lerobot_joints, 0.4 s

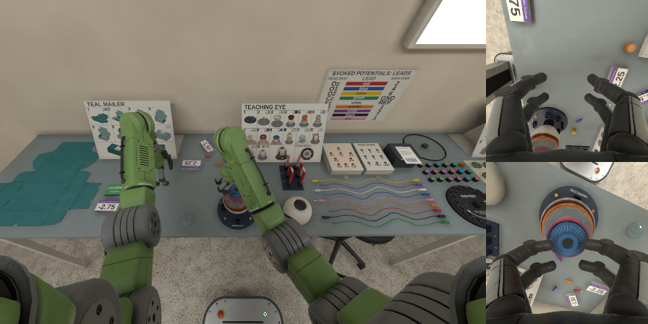R joints -29 11 47 58 112 154 30, 514 31 161, 2 -3 -100, -39 92 -3, 38, tips 18 -25 131, 18 29 131, -18 25 131, -18 -25 130. L joints 14 7 70 29 129 136 -62, 564 318 170, 0 0 -100, 100 5 0, 62, tips 18 39 146, 18 -39 146, -18 -38 146, -18 39 146. Torso joints 811. Base. Head 0 50. Camera 112 2 793, 64 0 -77, 0 -100 0
{"right_j1.pos": -28.9, "right_j2.pos": 11.4, "right_j3.pos": 46.7, "right_j4.pos": 57.6, "right_j5.pos": 112.4, "right_j6.pos": 154.1, "right_j7.pos": 29.8, "right_grip.pos": 30, "right_thumb_x.pos": 18.4, "right_thumb_y.pos": -25.3, "right_thumb_z.pos": 130.6, "right_index_x.pos": 18.4, "right_index_y.pos": 29.1, "right_index_z.pos": 130.8, "right_middle_x.pos": -18.4, "right_middle_y.pos": 25.3, "right_middle_z.pos": 130.7, "right_ring_x.pos": -18.4, "right_ring_y.pos": -24.9, "right_ring_z.pos": 130.2, "left_j1.pos": 14.1, "left_j2.pos": 7.2, "left_j3.pos": 70.3, "left_j4.pos": 29.4, "left_j5.pos": 129.0, "left_j6.pos": 136.2, "left_j7.pos": -62.2, "left_grip.pos": 49, "left_thumb_x.pos": 18.2, "left_thumb_y.pos": 38.5, "left_thumb_z.pos": 146.4, "left_index_x.pos": 18.4, "left_index_y.pos": -39.0, "left_index_z.pos": 146.4, "left_middle_x.pos": -18.4, "left_middle_y.pos": -38.3, "left_middle_z.pos": 146.4, "left_ring_x.pos": -18.4, "left_ring_y.pos": 38.6, "left_ring_z.pos": 146.2, "t1.pos": 810.5, "forward.pos": 0.0, "left.pos": 0.0, "turn_left.pos": 0.0, "pan.pos": 0.0, "tilt.pos": 50.0}

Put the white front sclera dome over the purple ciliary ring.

{"right_j1.pos": -26.6, "right_j2.pos": 6.1, "right_j3.pos": 60.2, "right_j4.pos": 51.4, "right_j5.pos": 106.4, "right_j6.pos": 161.0, "right_j7.pos": 19.2, "right_grip.pos": 27, "right_thumb_x.pos": 18.4, "right_thumb_y.pos": -26.1, "right_thumb_z.pos": 130.6, "right_index_x.pos": 18.4, "right_index_y.pos": 25.1, "right_index_z.pos": 130.9, "right_middle_x.pos": -18.4, "right_middle_y.pos": 24.7, "right_middle_z.pos": 130.6, "right_ring_x.pos": -18.4, "right_ring_y.pos": -24.6, "right_ring_z.pos": 130.2, "left_j1.pos": 14.0, "left_j2.pos": 7.2, "left_j3.pos": 70.4, "left_j4.pos": 29.4, "left_j5.pos": 129.0, "left_j6.pos": 136.2, "left_j7.pos": -62.2, "left_grip.pos": 49, "left_thumb_x.pos": 18.1, "left_thumb_y.pos": 38.5, "left_thumb_z.pos": 146.4, "left_index_x.pos": 18.4, "left_index_y.pos": -38.9, "left_index_z.pos": 146.4, "left_middle_x.pos": -18.4, "left_middle_y.pos": -38.0, "left_middle_z.pos": 146.4, "left_ring_x.pos": -18.4, "left_ring_y.pos": 38.6, "left_ring_z.pos": 146.3, "t1.pos": 810.5, "forward.pos": 0.0, "left.pos": 0.0, "turn_left.pos": 0.0, "pan.pos": -0.1, "tilt.pos": 50.0}
